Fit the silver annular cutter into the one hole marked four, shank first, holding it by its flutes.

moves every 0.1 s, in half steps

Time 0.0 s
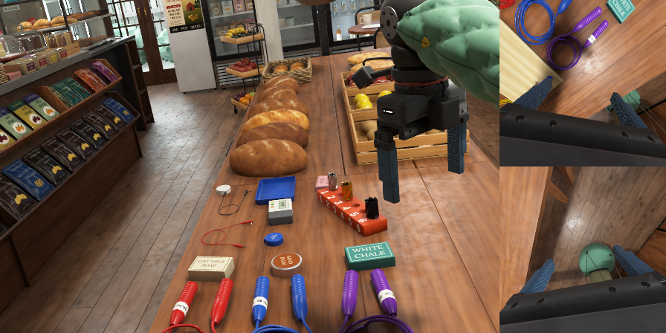C521 R684575504500600500587500549110e800537552 L550574402500600500587500549110e599553291

R503498498 L503496498
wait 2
R503496501
L502498499
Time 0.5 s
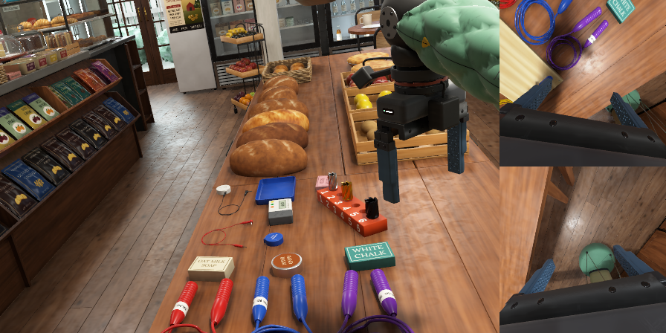C521 R684575504500600500587500549110e800537552 L550574402500600500587500549110e599553291

hold
L502498499
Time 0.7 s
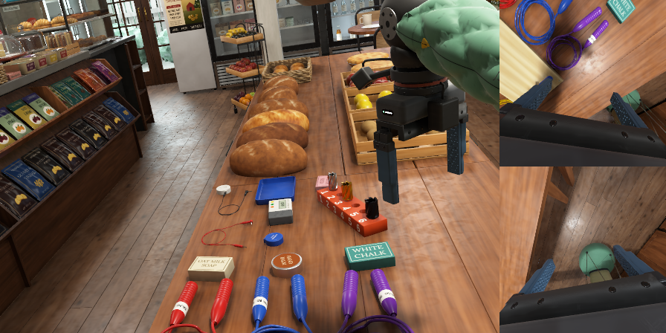C521 R684575504500600500587500549110e800537552 L549575402500600500587500549110e599553291

L502498499
L502500499500498500500
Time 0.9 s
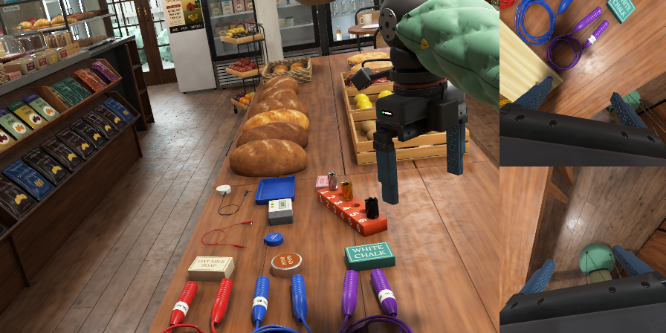C521 R684575504500600500587500549110e800537552 L549575402500600500587500549110e599553291

L502500499e494500513
L500500500
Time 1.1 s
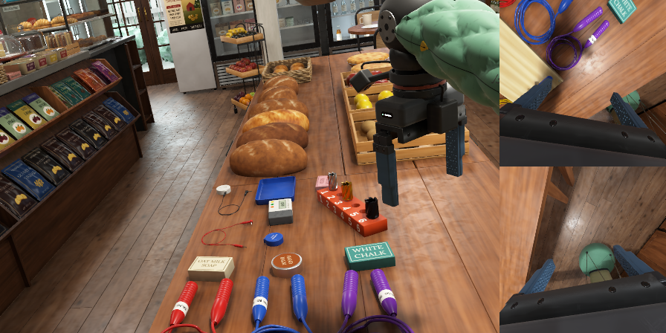C521 R684575504500600500587500549110e800537552 L549575402500600500587500550110e599554291

L499500498502500499500
L501504497
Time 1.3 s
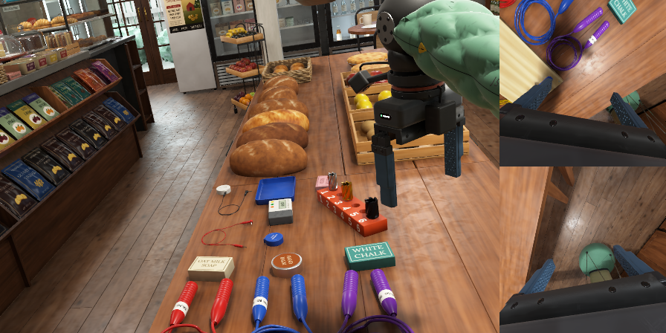C521 R684575504500600500587500549110e800537552 L549576402501600500587499550110e599554291

L500504500e494500510
L501502502500498500500e494504510
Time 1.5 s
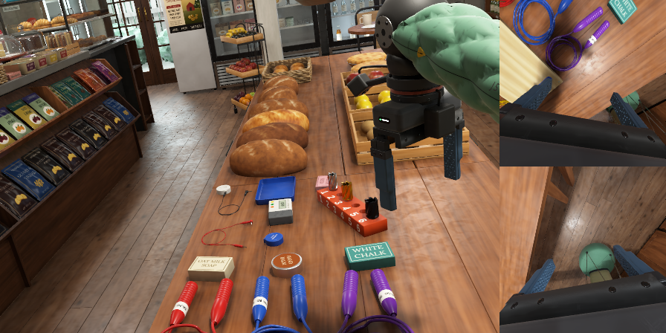C521 R684575504500600500587500549110e800537552 L548577402501600500587499550110e599555291

L500502500e494502510
L500504500e495496507
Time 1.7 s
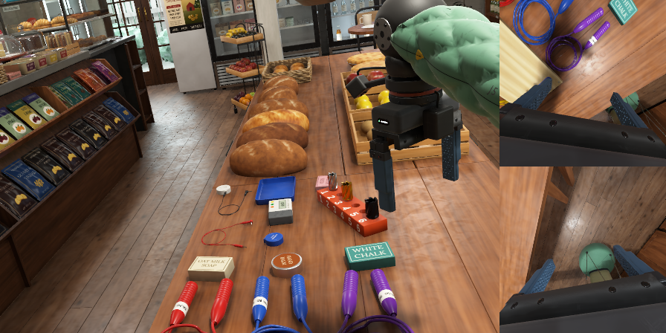C521 R684575504500600500587500549110e800537552 L548577403501600500586499551110e599557292

R503498498 L501506502502500499500e495496507
L499504503e492498514
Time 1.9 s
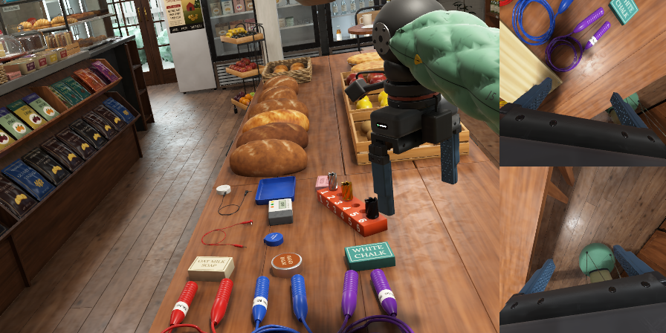C521 R684575504500600500587500549110e800537552 L548579403501600501586498551110e599557292

L499504503502498499500e492498514
L500504504e492496514
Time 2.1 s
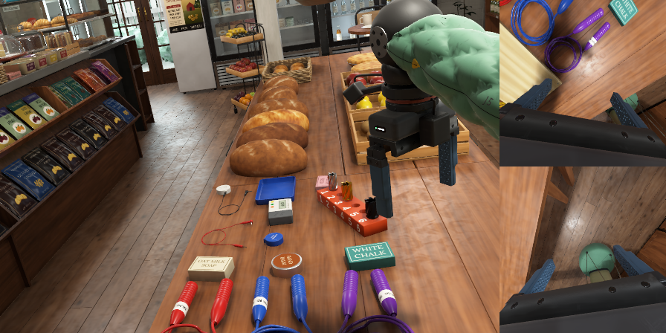C521 R684575504500600500587500549110e800537552 L547579403502600501586498551110e599559293

L500506504e492494514
L500506504500500500500e492496514
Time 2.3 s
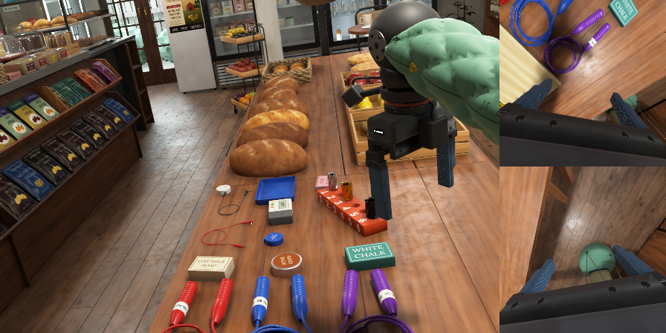C521 R684575504500600500587500549110e800537552 L547580404502600501586498552110e599560294

L500506504501500497500e492498514
L500506507e493494511
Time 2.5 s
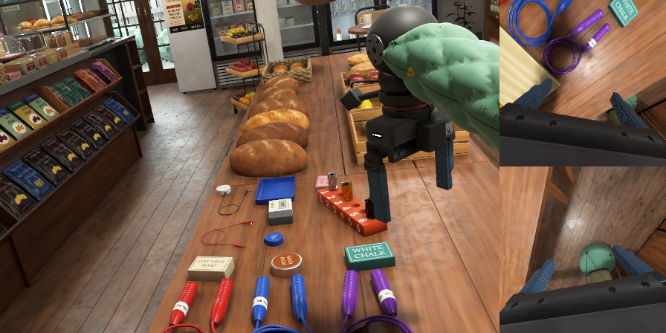C521 R684575504500600500587500549110e800537552 L546582405503600501586497552110e598562295

L500506507e493492511
L502506508e492494514
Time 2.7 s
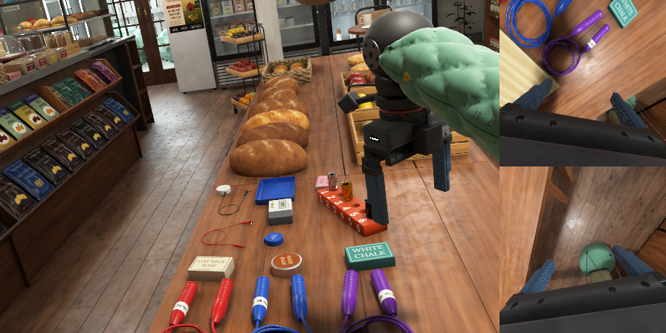C521 R684575504500600500587500549110e800537552 L546583406503600502585496552110e598562296

L503506510502500499500e492494514
L502506511e490492518
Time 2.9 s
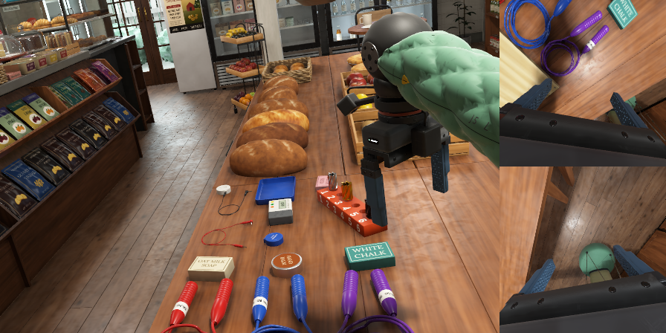C521 R684575504500600500587500549110e800537552 L546584407504600502585496552110e597564297

L503506512e490490515
L503504512e490488515
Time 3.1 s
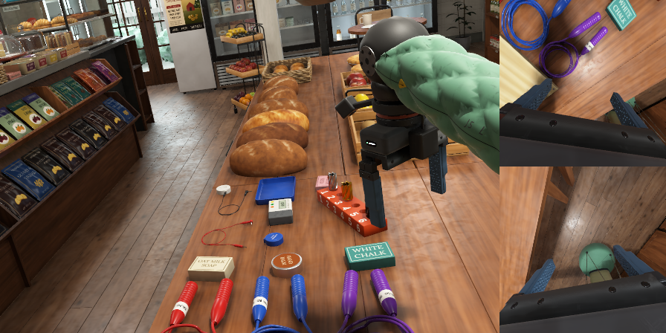C521 R684575504500600500587500549110e800537552 L546585408504600502585495552110e597565298

L501504513e490488518
L501504513502502499500e490488518
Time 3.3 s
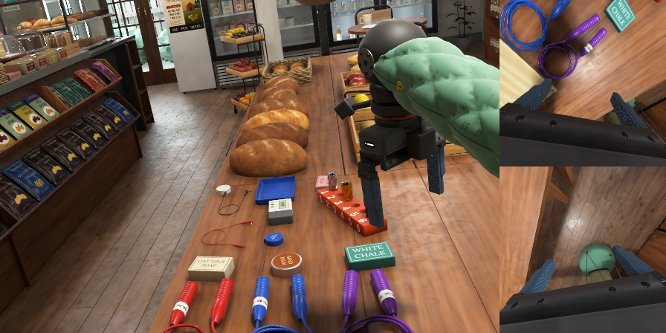C521 R684575504500600500587500549110e800537552 L545586410504600502585495552110e596566300

L504504514e490490518
L505504516e490490518
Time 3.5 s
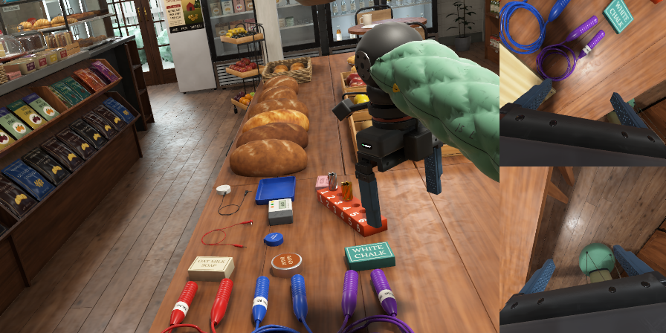C521 R684575504500600500587500549110e800537552 L545587412505600503586495551110e596567301

L505504516e489490520
L505502516500502500500e489492520
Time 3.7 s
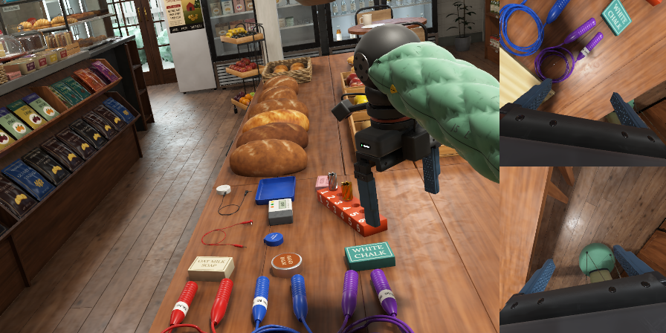C521 R684575504500600500587500549110e800537552 L545587414505600503586495551110e595567303

L505500516e488494523
L505500516500502500500
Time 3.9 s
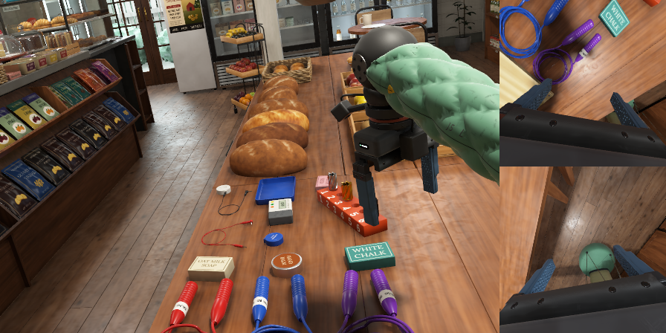C521 R684575504500600500587500549110e800537552 L545588416505600502586494550110e594566304

L505498516
L503498517501502502500e490510527
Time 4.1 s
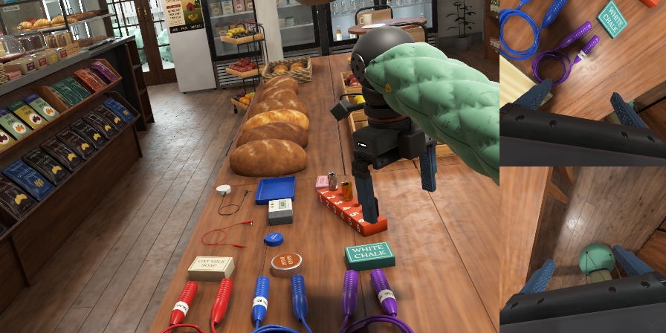C521 R684575504500600500587500549110e800537552 L545588419505600502587494550110e593565306

L503498517e489512529
L503496517e490518531
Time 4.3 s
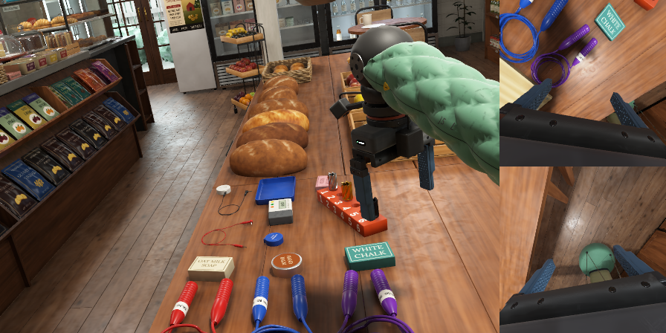C521 R684575504500600500587500549110e800537552 L545588421505600502587495549110e592564307

L503498517500502500500e490520534
L503496517e490518531
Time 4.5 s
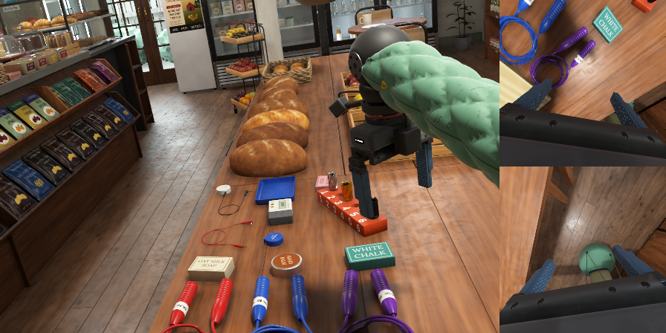C521 R684575504500600500587500549110e800537552 L545589423505600502587495549110e592564309

L505494516499502503500e490518531
L505494516e492520530
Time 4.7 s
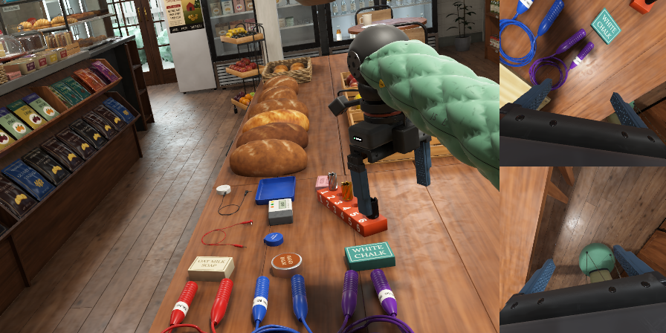C521 R684575504500600500587500549110e800537552 L545588425504600501588496548110e591564311

L505494516501502502500e491520533
L503494517501502502500e492518530
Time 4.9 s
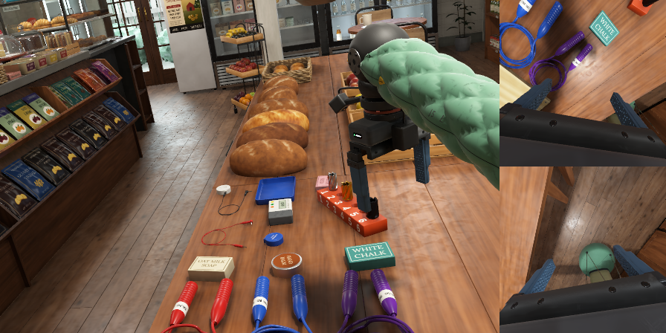C521 R684575504500600500587500549110e800537552 L545588427504600502588496547110e590564313

L502494515499502503500e490514531
L504492514e490510531
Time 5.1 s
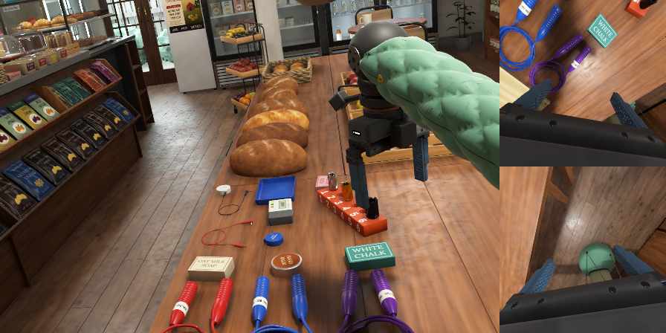C521 R684575504500600500587500549110e800537552 L545588429503600501588497547110e590564314

L503492512e493514527
L503492512501502502500e493512527
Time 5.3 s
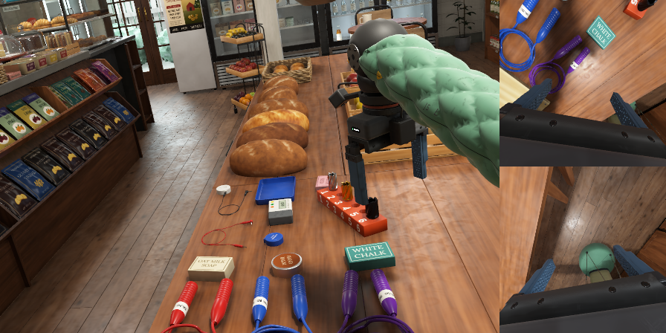C521 R684575504500600500587500549110e800537552 L545587431503600501588497547110e589563316

L504494511499502503500e493512527
L503490510e493512527
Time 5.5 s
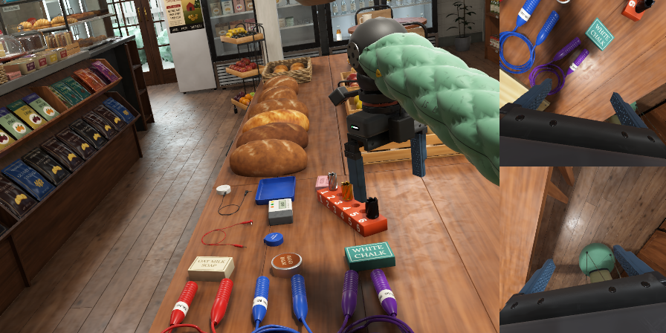C521 R684575504500600500587500549110e800537552 L545587432502600501589498546110e589563317

L502490508e493512527
L502492508e494510525
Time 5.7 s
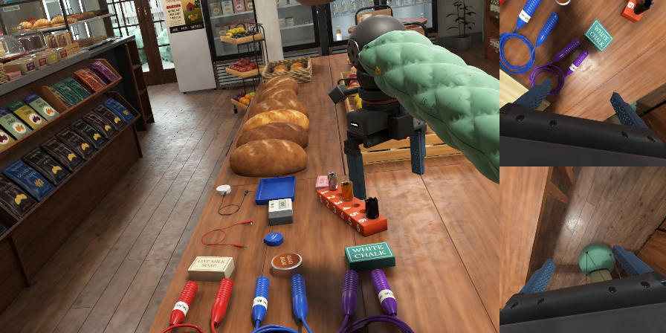C521 R684575504500600500587500549110e800537552 L545586433502600500589498546110e588563318

L502492508499502503500e494508525
L502492508e494508525
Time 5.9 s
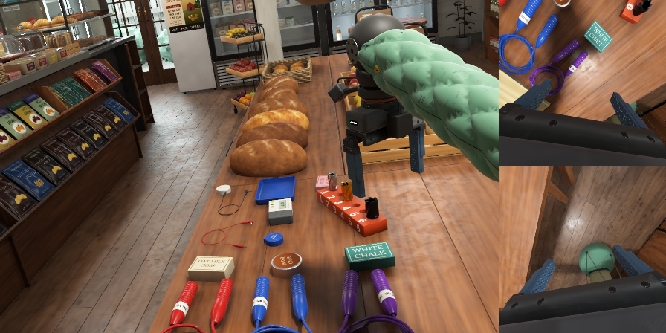C521 R684575504500600500587500549110e800537552 L545586434501600500589499545110e588562319

L503494505e494508522
L503494505e494508522
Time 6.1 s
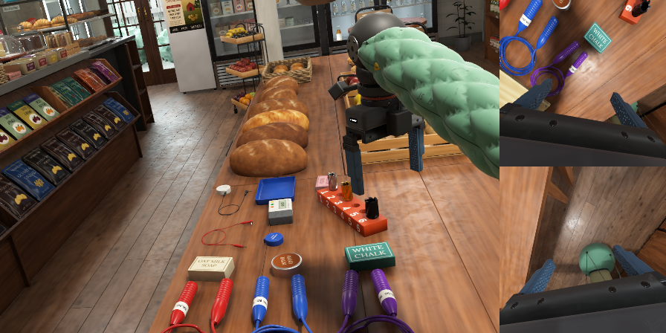C521 R684575504500600500587500549110e800537552 L545586435500600500589500545110e588562320

L504494502e495508519
L504492502e495508519
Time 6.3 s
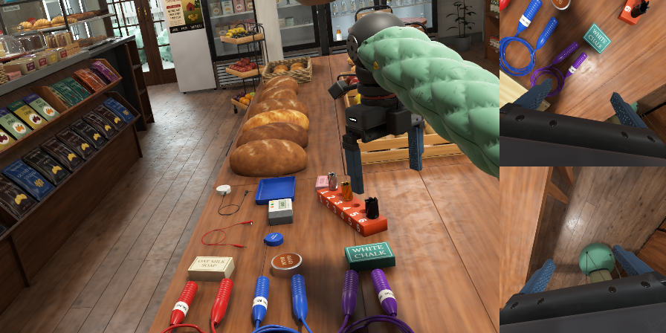C521 R684575504500600500587500549110e800537552 L545585436500600500589500545110e587562320

hold
L503496501
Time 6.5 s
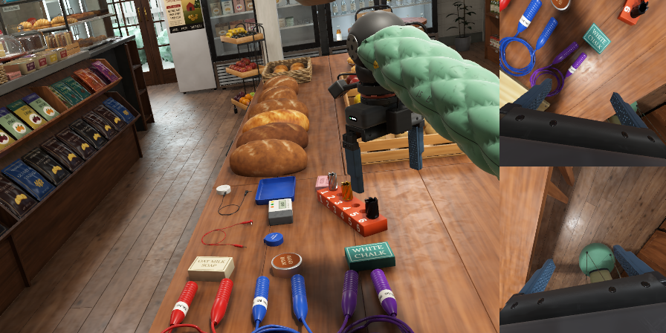C521 R684575504500600500587500549110e800537552 L545585436500600500589500545110e587561320

hold
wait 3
L503494498
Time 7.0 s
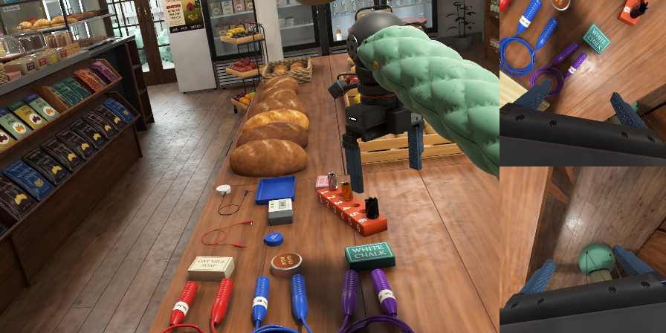C521 R684575504500600500587500549110e800537552 L545585436500600500589500545110e587561320

L505492497
L505492497
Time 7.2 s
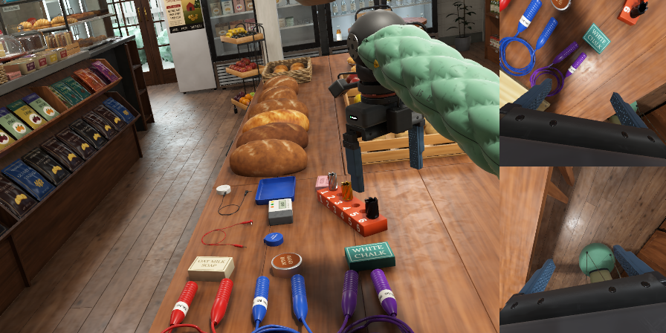C521 R684575504500600500587500549110e800537552 L545585436500600500589500545110e587561320

hold
hold
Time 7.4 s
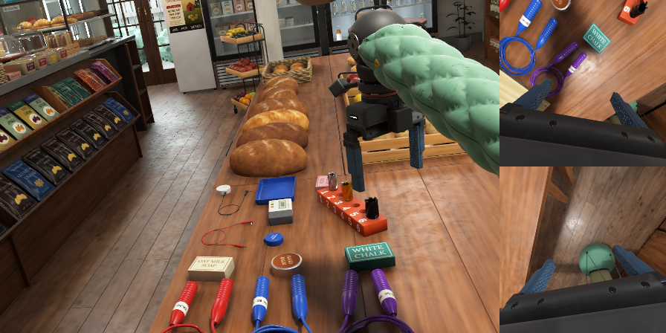C521 R684575504500600500587500549110e800537552 L545585436500600500589500545110e587561320

L500498523498502501500
L498502548
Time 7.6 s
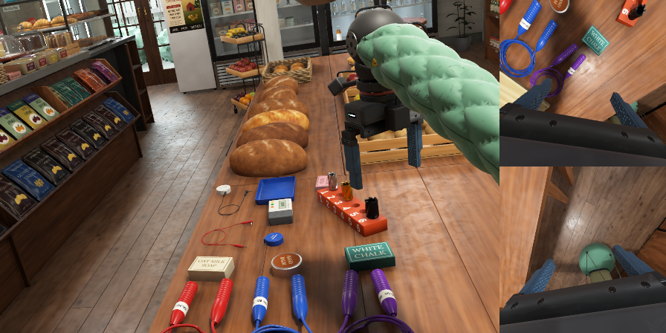C521 R684575504500600500587500549110e800537552 L545585438500600500590500545110e587563323

L495508570500504500500
L493508583501504502492e485528597
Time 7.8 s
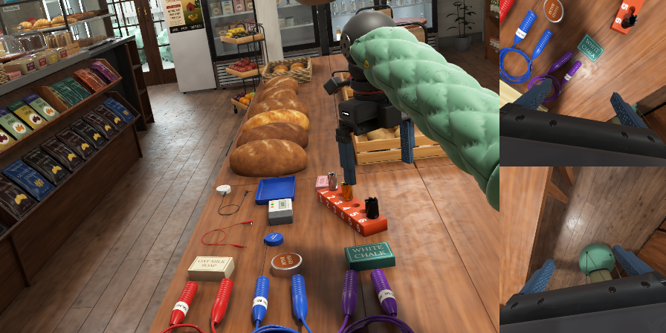C521 R684575504500600500587500549110e800537552 L544586448501600500590500543110e585567331

L494510592501504502500e486516603
L491508596501504502484e487504605
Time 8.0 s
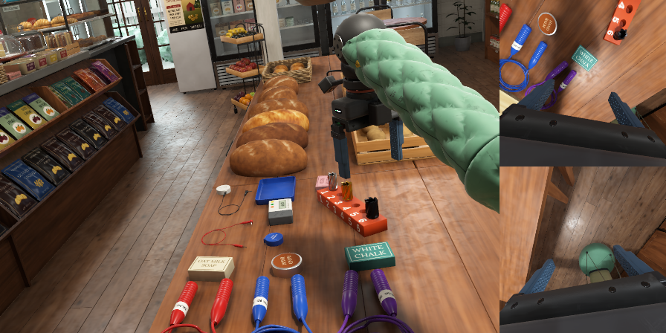C521 R684575504500600500587500549110e800536552 L543588458500600500591500542093e584568341

L491512600500504500500e492512613
L490510598501504502490e498518615
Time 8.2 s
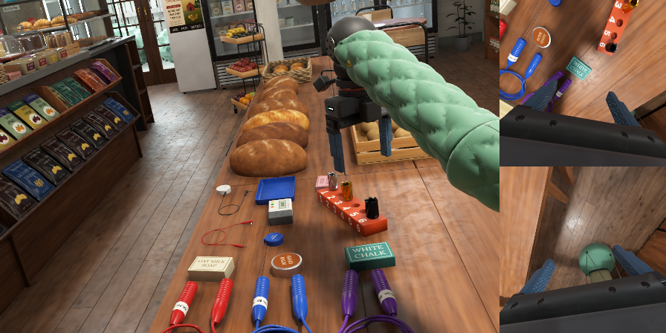C521 R684575504500600500587500549110e800537552 L541589469501600499592500540083e583568351

L491514603501504502500
L490514601501504502490
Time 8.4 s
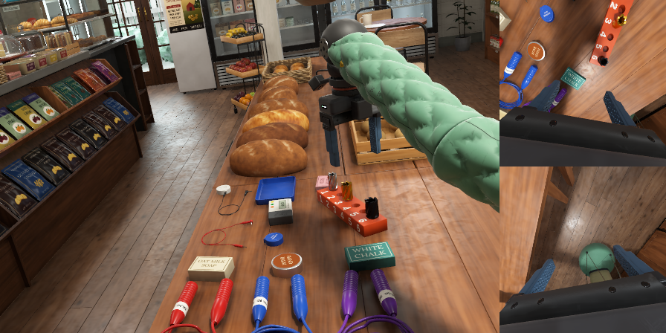C521 R684575504500600500587500549110e800537552 L540591480501600500592500539073e583570363

L491516600501504502500
L492518597501504502491
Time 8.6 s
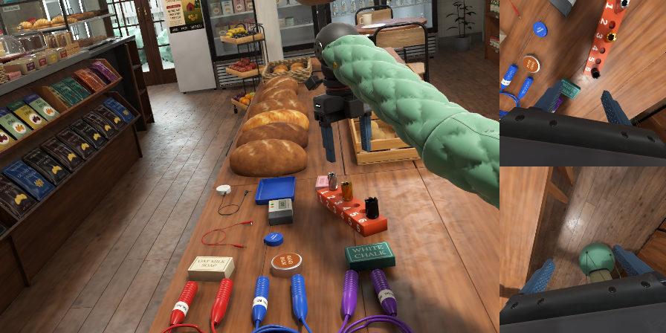C521 R684575504500600500587500549110e800536552 L539594491500600499593500537064e584571375

L492520597501504502500
L489522597501504502490
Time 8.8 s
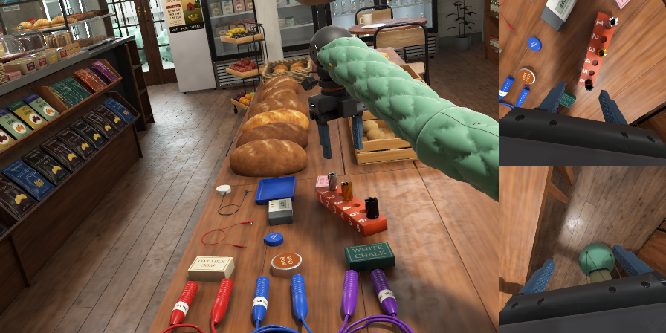C521 R684575504500600500587500549110e800536552 L537596503501600500593500536054e586572386

L489526597501504502500
L490526594501504502492e536482620
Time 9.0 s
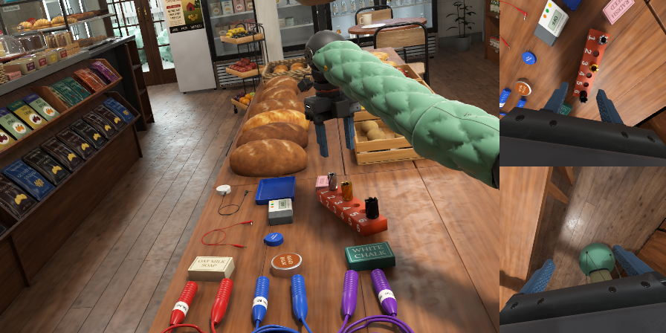C521 R684575504500600500587500549110e800536552 L536600513501600499594499535046e589571398

L492534593
L492538590502504503500
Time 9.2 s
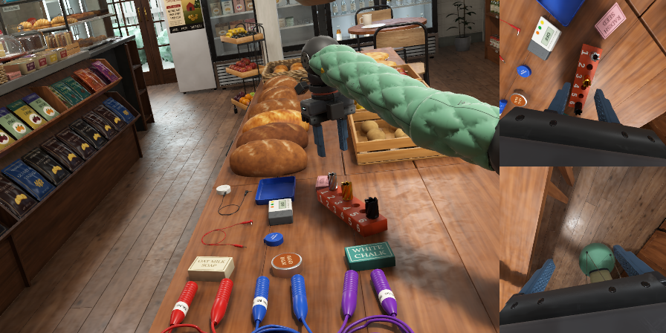C521 R684575504500600500587500549110e799536552 L535604524501600499594499533046e593569410

L495544575
L496544556501504502500
